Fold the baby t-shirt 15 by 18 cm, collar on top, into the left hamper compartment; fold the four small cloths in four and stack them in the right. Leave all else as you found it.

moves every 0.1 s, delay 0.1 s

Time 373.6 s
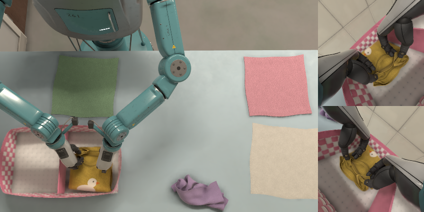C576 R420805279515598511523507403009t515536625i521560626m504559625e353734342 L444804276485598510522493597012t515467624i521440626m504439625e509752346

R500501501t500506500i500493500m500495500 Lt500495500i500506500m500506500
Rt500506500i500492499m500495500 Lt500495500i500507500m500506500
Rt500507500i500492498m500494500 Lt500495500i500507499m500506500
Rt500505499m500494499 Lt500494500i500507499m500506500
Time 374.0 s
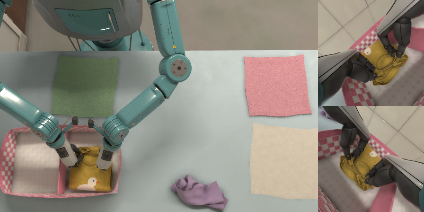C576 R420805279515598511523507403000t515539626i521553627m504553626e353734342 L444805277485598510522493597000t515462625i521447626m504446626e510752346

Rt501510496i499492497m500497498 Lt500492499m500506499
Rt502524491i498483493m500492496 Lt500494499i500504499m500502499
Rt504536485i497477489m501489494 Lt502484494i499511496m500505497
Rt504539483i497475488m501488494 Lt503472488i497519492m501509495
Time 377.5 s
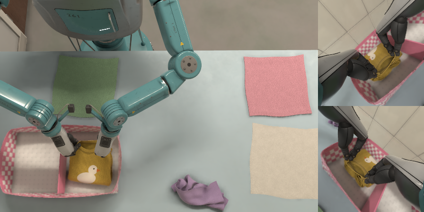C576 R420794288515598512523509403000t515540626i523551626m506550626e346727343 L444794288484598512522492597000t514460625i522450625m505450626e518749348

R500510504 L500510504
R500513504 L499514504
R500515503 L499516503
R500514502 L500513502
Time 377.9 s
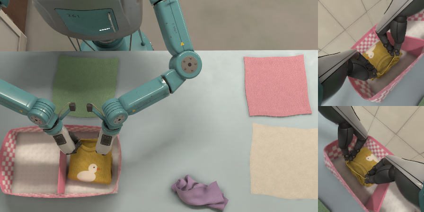C576 R420799290515598513523509403000t515540626i523551626m506550626e345730343 L444799290485598512522492597000t514460625i522450625m505450626e518752349

R500510501e503502499 L500510502
R500506501
L500502500
hold
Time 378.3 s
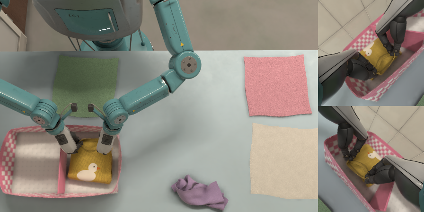C576 R420802291515598513523509403000t515540626i523551626m506550626e346731343 L444802290485598512522492597000t514460625i522450625m505450626e518754350

hold
R501502501499500500500 L500502500
R501505502498500500500 L500505501499501500500
R500507502498499500500 L500507501498501500500
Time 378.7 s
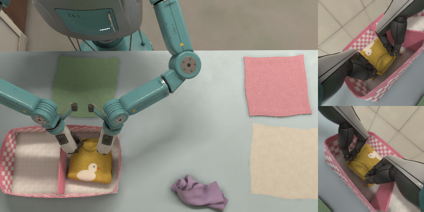C576 R420803291515598511523508403000t515540626i523551626m506550626e346731343 L444803290485598511522492597000t514460625i522450625m505450626e518754350

R500507501498499500500 L500507501498500500500
R501504501498500500500
hold
L501500500
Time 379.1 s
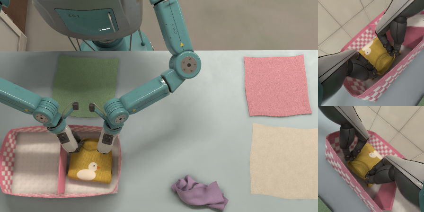C576 R420805291515598509523505403000t515540626i523551626m506550626e346733344 L444805291485598510522494597000t514460625i522450625m505450626e518755351

hold
hold
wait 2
Rt503534485i496479490m499490494 Lt504470486i497519491m500509495
R499500500t502516493i498493496m499500497 Lt502486493i499503498m500500497
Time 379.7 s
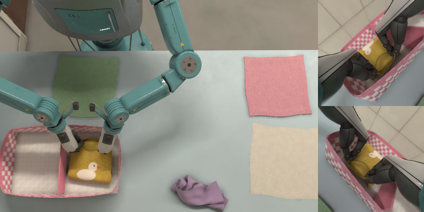C576 R420805291515598509523505403000t515540626i523551626m505550626e346733344 L444805291485598510522494597000t514460625i522450625m504450626e519755351

R499500499501500500500t501496498i499508499m500511499 Lt501505498i499490500m500488500
Rt501489498i499513499m501514500 Lt501512500i500485500m501488500
R500500499t501485499i499514499m501515501 L499499500t501514500i499482500m500486500
Rm500509501 Li500490500m500493500
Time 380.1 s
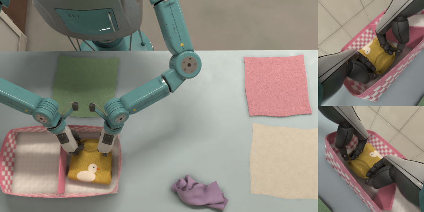C576 R420805291515598510523506403015t515532624i521563625m504562625e346733344 L444805291485598510522494597017t515469624i521436626m504438625e519755351

R500499499501500499500t500495500i500503500m500503500 Lt500503500i500498500
L500499500501500500500
R499497499501501500500t500501500 L500497500i500502500e501494497
R499494500 L500494500501500500500e501493497
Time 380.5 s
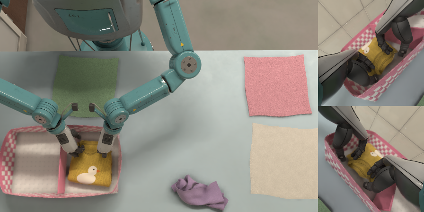C576 R420805291516598511523507403023t515527624i521566625m504566625e346732344 L444804291485598510522493597023t515472624i521434626m504434625e518754350

R500490500501500501500 L500490500501500500500
R500487500 L500487500501500500500
R500485500501500500500 L501485500
R500483500 L501483500
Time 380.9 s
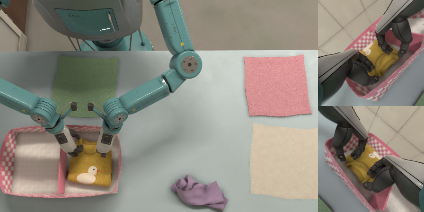C576 R420799291515598512523509403023t515528624i521566625m504566625e345729343 L444799291484598511522492597022t515472624i521435625m504434625e519752349

R499480500 L501481500
R499480500 L501480500
R499483500 L501483500
R500488500e499490500 L500488500
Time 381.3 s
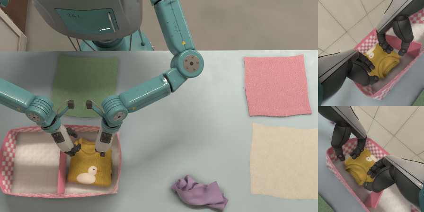C576 R420791291515598512522509403023t515528624i521566625m504566625e344725344 L445791291484598511522492597022t515472624i521435625m504434625e520748348

R499494500 L500494500
hold
L500500500
hold
Rt500496500i500503500m500504500 L500500500t500503500i500497500m500497500
R500497500500499500500 L501497501500501499500t500504500i500496500
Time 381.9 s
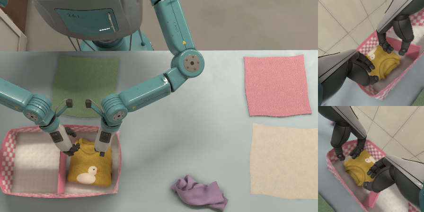C576 R419790291515598512522509403023t515528624i521566625m504566625e344724344 L445790291485598512522492597022t515472624i521435625m504434625e520748348

R500493501500497501500 L501492502500502499500m500497500
R499487502499495501500t500499500 L501488504500504499500
R499485502498494502500 L502485505499506498500
R499486503498493502500 L503486506499507498500
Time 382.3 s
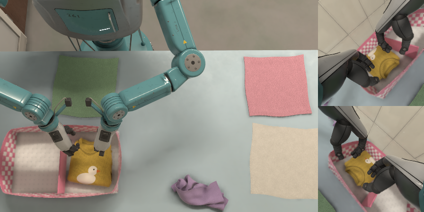C576 R419786291514598512527508404030t515524624i521569625m504569625e343721344 L445786292487598512526492596030t515476624i521431626m504431625e521745347

R498490504499492502500 L504490507499508498500
R497494504498491501500 L506494509499509499500
R497498505498489501500 L508497512498510499500
R496499506498487501500 L510499516498513499500
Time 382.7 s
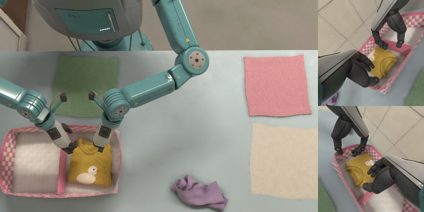C576 R418782293510599511537506407030t515524624i521569625m504569625e341720345 L447782295490599511536493593030t515476624i521431626m504431625e524744348

R496499507498485500500 L513500520498516499500e522496512
R495500508497483500500 L515500524498517499500
R494500509497482501500 L517499526497518499500
R494500509497481501500 L517500526497519499500
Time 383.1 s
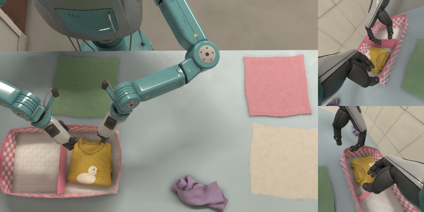C576 R416782296506599509559503420030t515524624i521569625m504569625e335720348 L453782304494599509558496581030t515476624i521431626m504431625e536743355

R494499509497481501500e491499505 L518500526498519500500
R494499509497482501500 L517500526498518500500
R494499508497483500500 L517499525498517499500
R495500507498485500500 L514500522498515499500
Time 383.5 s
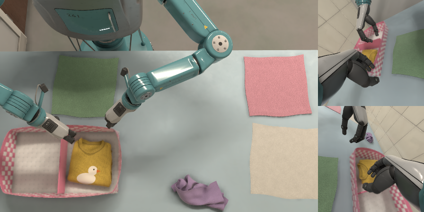C576 R413782300503600506577501436030t515524624i521569625m504569625e333720349 L460782314497600506576499565030t515476624i521431626m504431625e543742362

R496501506498488501500 L512500517499513499500
R497501505499491501500 L509500512499509500500
R498500503500494500500 L506500508500506500500
R499500501500497500500 L503500504
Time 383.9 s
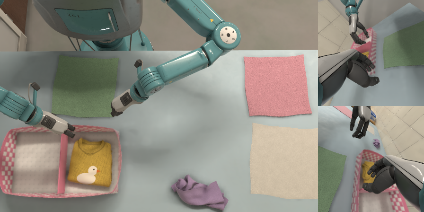C576 R412782302502600503587500451030t515524624i521569625m504569625e330722351 L466782322498600503587500549030t515476624i521431626m504431625e549741368

hold
L500500500
hold
hold
B495494500
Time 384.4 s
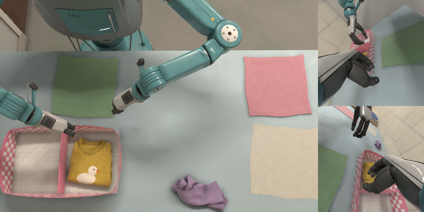C576 R412782303502600503589500454030t515524624i521569625m504569625e330723351 L466782323499600504588499547030t515476624i521431626m504431625e550740368

B486484501
B476474501
B468466502
B464460502
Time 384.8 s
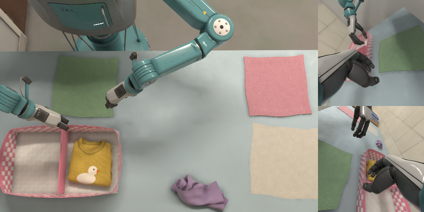C576 R402782312502600503589500454030t515524624i521569625m504569625e320723360 L456782332499600504588499548030t515476624i521431626m504431625e540740378

B462458502
R499500500 B463459502
B467463502
B473470501
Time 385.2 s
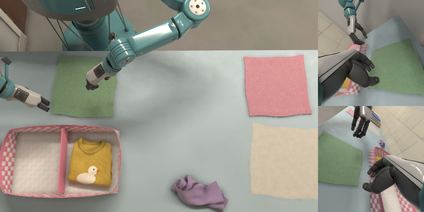C576 R384782329502600503589500454030t515524624i521569625m504569625e302723376 L438781349499600504588499548030t515476624i521431626m504431625e522740395

B481479501
B491489501
hold
hold
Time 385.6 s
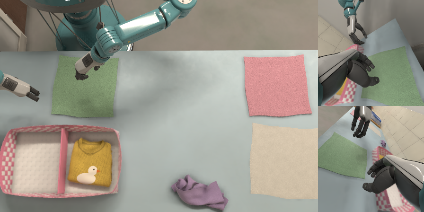C576 R378782334502600503589500455030t515524624i521569625m504569625e296723381 L432781355499600504588499548030t515476624i521431626m504431625e516740401

hold
hold
hold
hold
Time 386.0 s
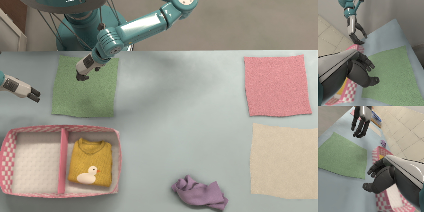C576 R378782333502600503589500455030t515524624i521569625m504569625e297723380 L433782354499600504588499548030t515476624i521431626m504431625e516740401

R501500500t500499500i500502500m500501500
R505501499500498500500 L499501503500502500500t500501500i500499500m500499500
R512503498500496500500 L497503505500505500500
R521507496499494500500 L495507509499509500500
R529509494499491500500 L493510513499513500500
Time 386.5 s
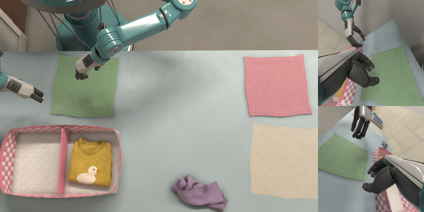C576 R382783333501600503591500458032t515523624i521571625m504570625e299723379 L432782356499600504590499544031t515476624i521430626m504430625e516741401

R537511492499489500500 L492512516499516500500
R541513491499488500500 L491513517499518500500
R543515491498487500500e546513486 L490515519499518500500
R543516491498487500500 L490516519499518500500
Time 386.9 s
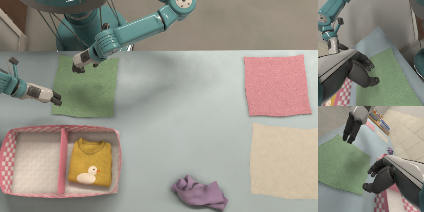C576 R400789329501600502597500476032t515523624i521571625m504570625e318730372 L428789364500600502598500518032t515476624i521430626m504430625e514744400

R540516491498488500500 L490516518499517500500
R535516492498490500500 L491517516499514500500
R527516494499493500500 L493516513500510500500
R520515496499495500500 L495516509500507500500
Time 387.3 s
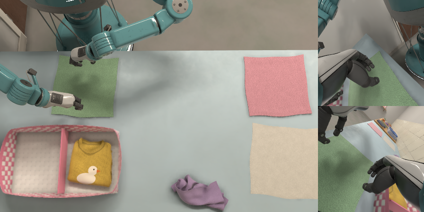C576 R415796325500600501600500491032t515523624i521571625m504570625e337737370 L424796371500600500600500497032t515476624i521430626m504430625e512748399

R513516498 L496516506
R507517498 L498517504500501500500
R504518498 L499518502
R504517499 L499517502
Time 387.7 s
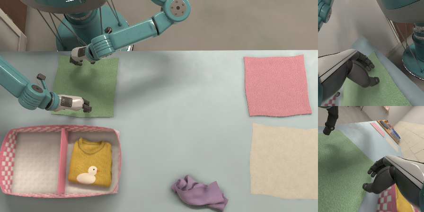C576 R419803324500600500600500494032t515523624i521571625m504570625e345741371 L423803372500600500600500494032t515476624i521430626m504430625e511752400

R503515499 L499514502
R502510499 L499510501
R500505500
hold
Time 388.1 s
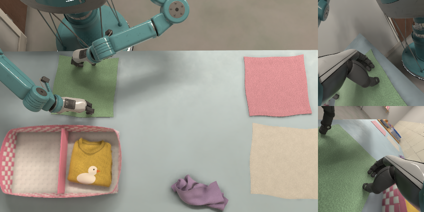C576 R420808324500600500600500494032t515523624i521571625m504570625e347744372 L423808373500600500600500494032t515476624i521430626m504430625e510754401

L500500500
hold
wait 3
R501499499
hold
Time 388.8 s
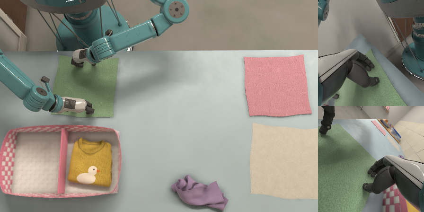C576 R420807324500600500600500494032t515523624i521571625m504570625e347744372 L423808373500600500600500494032t515476624i521430626m504430625e510754401

hold
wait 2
R500501500 L500501500
R500502500
R500502500 L499502500
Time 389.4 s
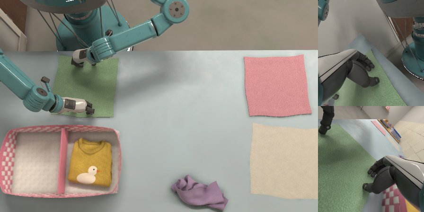C576 R420808324500600500600500494032t515523624i521571625m504570625e348744372 L423808373500600500600500494032t515476624i521430626m504430625e510754401

hold
R500501500 L500501500
R500502500 L500501500
L500502500t501500500
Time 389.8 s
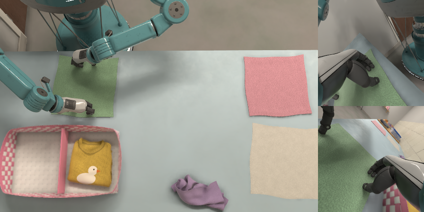C576 R420808324500600500600500494032t515523624i521571625m504570625e348744373 L423808373500600500600500494032t515477624i521430625m504430625e510754401

R500501500
Lm500499501
hold
Rt501500501
Ri500500501
Rm500500501
R500502500 L500502500
hold
L500503500
R499503500
Rm500501500 Li500499500
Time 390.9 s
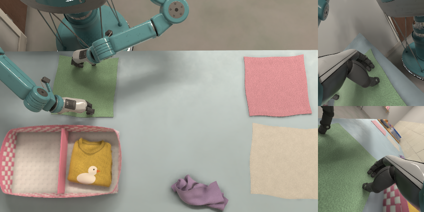C576 R420808324500600500600500494032t515524625i521570626m504570625e348744373 L423808373500600500600500494032t515477625i521430625m504430625e510754401

Rt501500500
Rt501500500 Lt501500501
Rt501499499 Lm500498500
Ri500500499
Lt501500500
Lm500498501
Ri499500500 Li500499500
Rt500503500i500498500m500498500 Lt500496500i500502501m500501501
Rt501514497i500492498m500495498 Lt500494499i500504500m500504500
Rt502524493i500485496m500491497 L501502500t500494500i500505500m500505500
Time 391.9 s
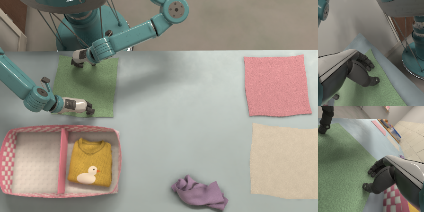C576 R420808324500600500600500494026t515527623i521568625m504568625e348745373 L423808373500600500600500494028t515474625i521431626m504431625e510754401

Rt503528491i499482495m500490497 Lt500494500i500506500m500505500
R500502500m500492498 Li500505500m500505500
Rt501514495i499489497m500493499 Lt500495500i500506500m500505500
Rt502515494i500488496m500494499 Lt500495500i500506500m500505500
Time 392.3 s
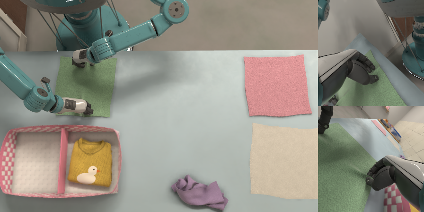C576 R420809324500600500600500494002t517542620i520559623m504560622e348745373 L423808373500600500600500494018t515469625i521437626m504437625e510754401

R500502500t502516493i500486495m500493498 Lt500494500i500506500m500505500
Rt502517492i500485495m501493498 L500503500t500494500i500506500m500505500
Rt502518492m501493498 Lt500494499i500507499m500505500
Ri499484494 Lt500494499i500507499m500505500
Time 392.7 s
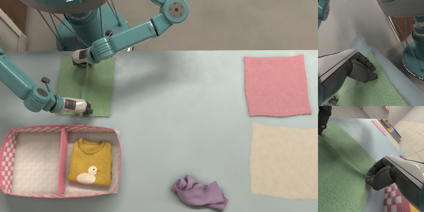C576 R420809324500600500600500494001t517542621i521558624m505557623e348745373 L423808373500600500600500494004t515463625i521444626m504443625e510754401

Rt501519492i499484494m500493498 Lt500494499i500506499m500505500
Rt501520491 Lt500498500i500502500m500505500
Ri498483493m500492497 Li500501499m500506499
R500503500t501521491 Lt500498499m500506499
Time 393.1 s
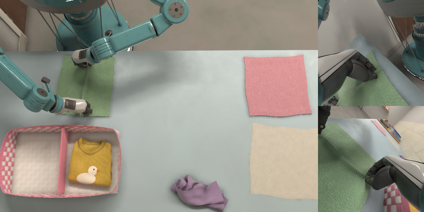C576 R420809324500600500600499493000t517542621i522558624m505557624e348745373 L422808373500600500600500494002t515464625i521446626m504447626e510754401

R500502500i499482493 Lt501490497i499506498m500503498
Rm500492497 L502502500t502478492i499513495m500506496
Rt502521490 Lt504468486i498520491m501509494
R500503500t501522489i497481492m500491496 L501503500t505465484i498521490m501511494
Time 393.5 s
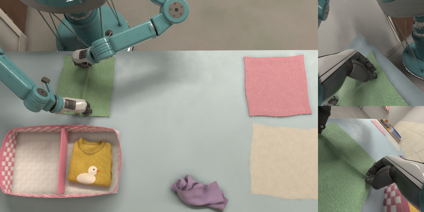C576 R420809324500600500600500493000t517542622i523558625m504556624e348745373 L423808373500600500600500494000t515462625i522447626m504448625e510754401

hold
Rt502523489i498481492
R499502499 Li498522490
Ri501480492
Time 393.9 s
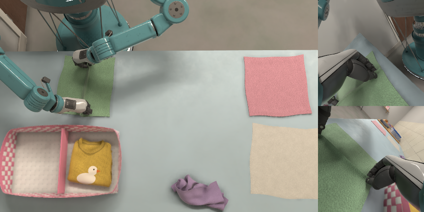C576 R420809324500600500600500494000t516542622i521558625m504555624e348745373 L423808373500600500600500494000t515462625i521447626m504448625e510754401

Rm501491496
R500503500 Li498522489
hold
R499503499
Rt504524489 Lt504465483
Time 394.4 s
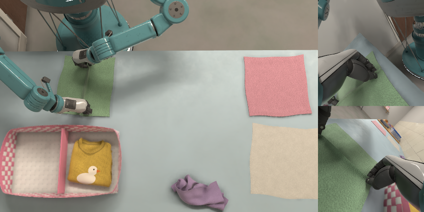C576 R420809324500600500600500494000t515542622i518558625m504555624e348745373 L423808373500600500600500494000t515462625i521448626m504449625e510754401

L501502501
hold
L500503501
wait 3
R499501498 L501501501
R499498498 L501499501
R500494498i502479491 L501495501
R500490499 L500491501
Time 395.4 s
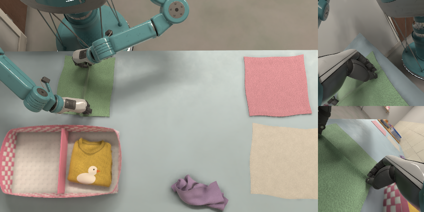C576 R420808324500600500600500494000t515542622i517558625m504555625e348744372 L423807373500600500600500494000t515462625i521448626m504449625e510754401

R499486499 L500487501
R499484498 L500485501
R499483497 L500484501500501500500
R500482498500500501500 L501483501
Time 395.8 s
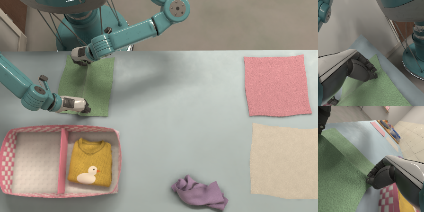C576 R420801324500600500600500494000t514542622i517558625m504555625e346741371 L423801373500600500600500493000t515462625i521448626m504449625e511751400

R499482498 L501483501
R499482499 L500484501
R498481498499500499500 L499483501500500498500
R497480498499500497500 L498481501500500497500
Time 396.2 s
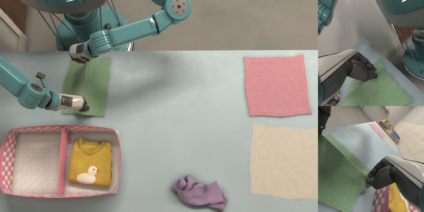C576 R420795324499600500600501494000t515542622i517558625m504555625e345738371 L423795373500600500600500493000t515462625i521448626m504449625e511749399

R496478499500500495500 L496479501500500496500
R495476499500500494500e483490498 L495478501500500494500
R494477498499501494500 L494478501500500493500
R494479499499501494500 L495480501500500494500
